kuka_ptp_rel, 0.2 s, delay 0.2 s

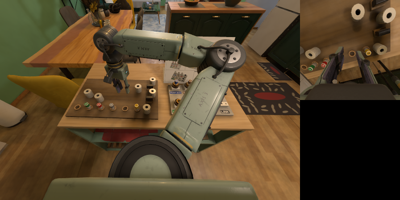R joints 42 109 -77 119 -67 92 -81, 597 148 137, 0 -1 -100, -32 -95 1, 36. Torso joints 596. Base. Head 1 53. Camera 230 1 537, 60 1 -80, 1 -100 0

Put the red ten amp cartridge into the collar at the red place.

PTP_REL {A1 -8.02, A2 -0.58, A3 -1.62, A4 -1.99, A5 -1.44, A6 -0.24, A7 6.64}
SET_torso({t1 0.8})
